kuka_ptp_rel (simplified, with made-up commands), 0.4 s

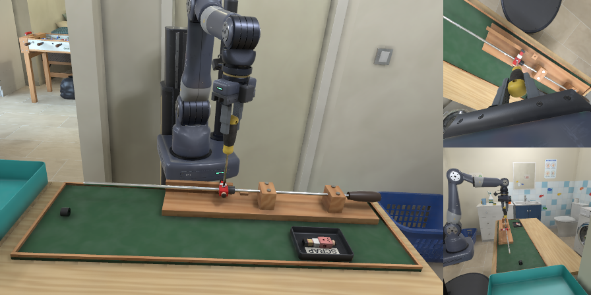R joints 0 18 74 -1 90 147, 474 0 1035, -2 -1 -100, -54 84 0, 31. Torso joints 386. Base. Camera 1200 -271 1332, -86 30 -42, 29 95 8

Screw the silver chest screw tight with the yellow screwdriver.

PTP_REL {A1 1.20, A2 -0.09, A3 -3.16, A4 0.92, A5 3.00, A6 -2.82}
GRIP(26.9)
